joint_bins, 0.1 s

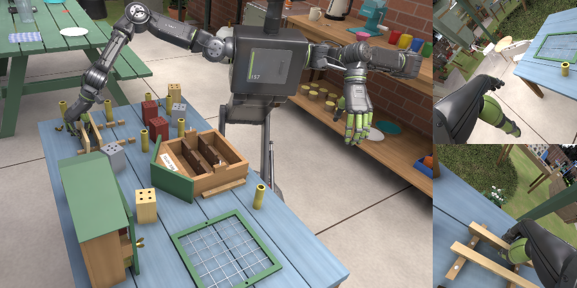R joints 21 111 -60 88 81 -34 63, 288 -709 47, -4 9 -100, 47 -88 -10, 8, tips 15 35 125, 21 58 127, 4 58 126, -13 58 122, -19 34 60. L joints 107 45 -84 109 -106 87 -117, 501 161 267, 0 0 -100, -100 0 0, 96, tips 15 12 123, 21 -106 124, 4 -106 125, -13 -107 122, -28 -104 102. Torso joints 359. Base. Camera 1280 -285 771, -80 7 -60, 3 100 8

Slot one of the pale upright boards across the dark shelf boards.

128 128 128 128 128 128 128 0 128 128 128 128 128 128 128 128 128 128 128 128 128 128 128 128 128 128 128 128 128 128 255 128 128 128 128 128 128 128 128 128 128 128 128 128 128 128 128 128 128 128
